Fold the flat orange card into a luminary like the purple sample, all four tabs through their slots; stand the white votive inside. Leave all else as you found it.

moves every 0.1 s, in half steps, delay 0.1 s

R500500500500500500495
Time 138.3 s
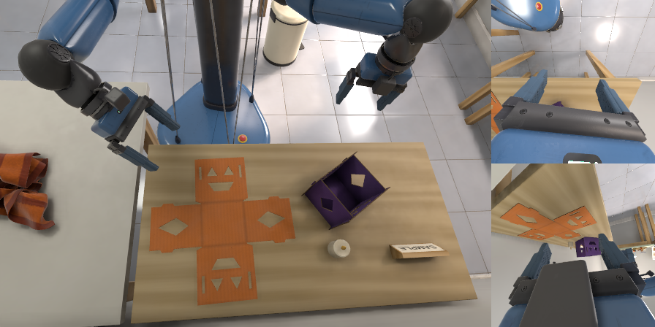C567 R470632313567570475531504595094e432600407 L584634350500600500599500487094e535601408

R497502495496496501500 L489504488497504503500
R496504486490492503486 L470510469489508509496
R493508477485488508500 L446516452482512515500
R491512471478482509476 L423520440478516522497
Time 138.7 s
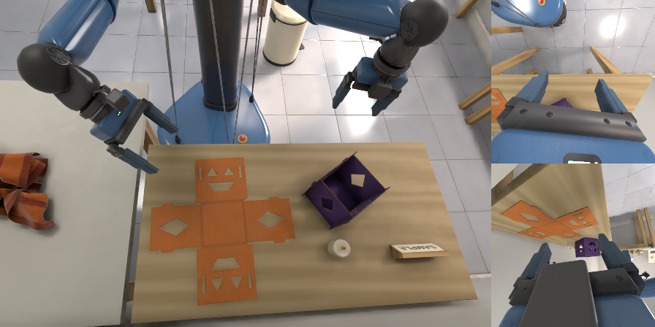C567 R470632311566570474527509596091e432600406 L579635345496600494598503483090e535601409

R488512466475480511500 L408522441478518528500
R486512466475480511491 L400520447476516532497
R488512466475480513500 L393514455478512535500
R488510466473480512490 L389510467481512538497
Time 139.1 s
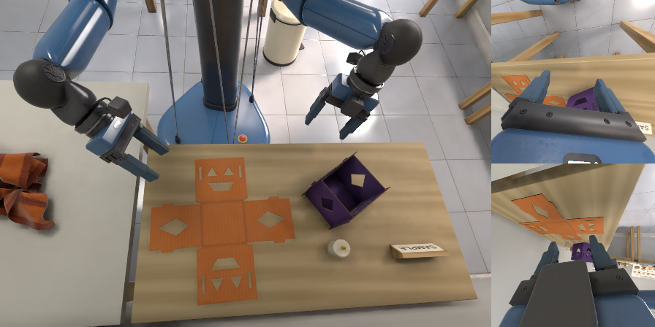C567 R467635304565570471511529595061e432599401 L559640332474594480593519469084e535600411

R488512468475478513500 L386506476483510538500
R486510468475480513491 L385502484486506542497
R486510468475480513500 L384496494489504545500
R486510468477480513491 L383492503492502548496
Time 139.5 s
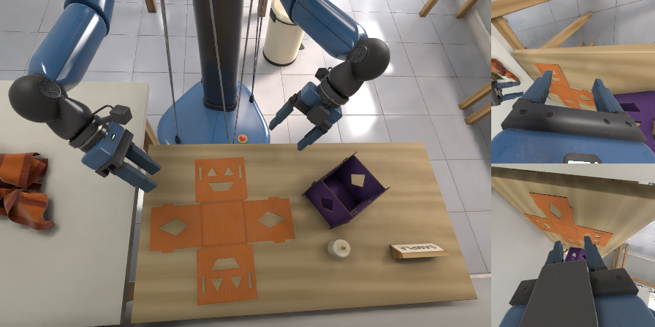C567 R465638296564570468493547588042e431598396 L534641327447580472582541460078e534600416

R485510470477480513500 L384486511496500549500
R485510470476480515490 L387480521499496552496
R486510472476480515500 L391476529504492556500
R484510471476480515491 L397472535509490560496
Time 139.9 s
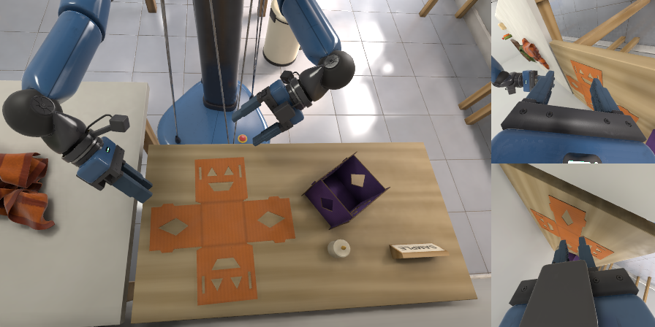C567 R461640289562570465474561575023e431597391 L509638330422554469562567460070e533598424

R484510471476478515500 L411470539515488560500
R484508471478478516493 L427470541522484558496
R484508471478480516500 L445476538528482556500
R484508473478480516495 L461480535532480555500
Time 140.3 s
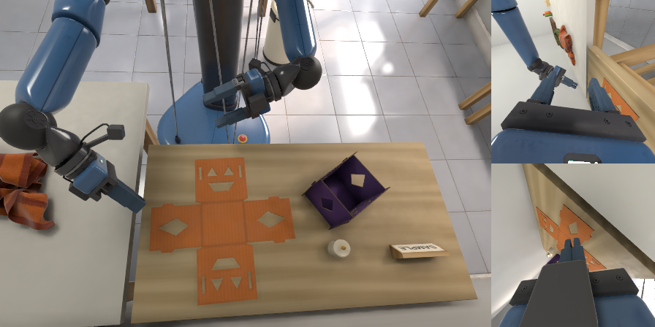C567 R458642283560571462456569558004e430595385 L491632338409521465530592476062e535596433

R485506476480482514500 L476486528531482546500
R487504481483486511500 L489494521526486534500
R491504489489492507500 L496498513516490520500
R497502497 L498500506508496509497
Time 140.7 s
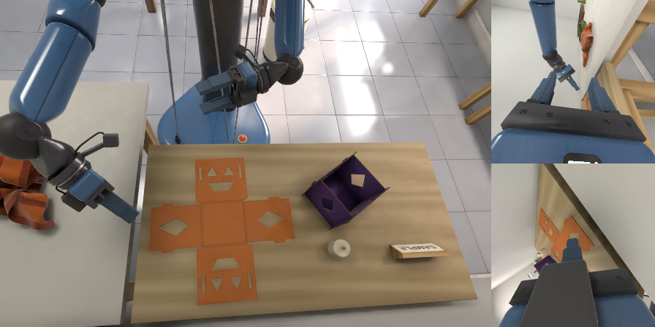C567 R455644278558570459443571541000e429593381 L486630343410501456502600499062e540593440

L500500500501500503497
L500500500500500500497
L500500500500500500497
hold
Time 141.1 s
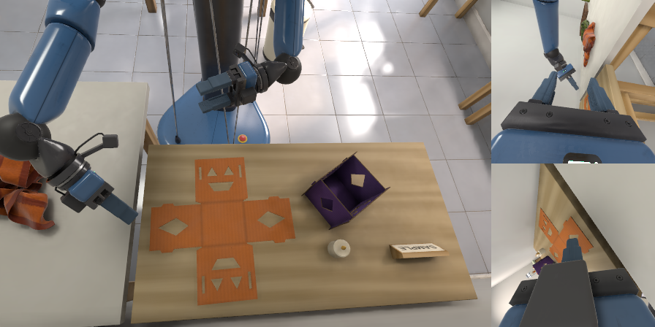C567 R455644278558571459442571541000e429593381 L486630344411500455500600500059e540593441

hold
hold
B498503504
B493511515
B486521529
